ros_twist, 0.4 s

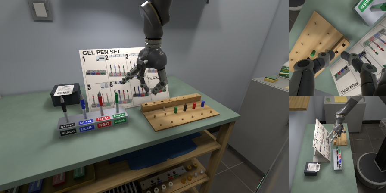R 598 -182 132, 7 -6 -100, 92 38 4, 14, tips 0 -20 176, 30 125 157, 0 17 178, -30 125 157. Camera 169 194 389, 69 -56 -46, -62 -79 3

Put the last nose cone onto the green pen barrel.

twist: {linear: {x: -0.028, y: -0.083, z: -0.061}, angular: {x: -0.03, y: -0.01, z: 1.46}}
gripper: {position: 0.013}
thumb: {thumb_x: 0.000, thumb_y: 0.000, thumb_z: 0.000}
index: {index_x: 0.000, index_y: 0.000, index_z: 0.000}
middle: {middle_x: 0.000, middle_y: 0.000, middle_z: 0.000}
ring: {ring_x: 0.000, ring_y: 0.000, ring_z: 0.000}
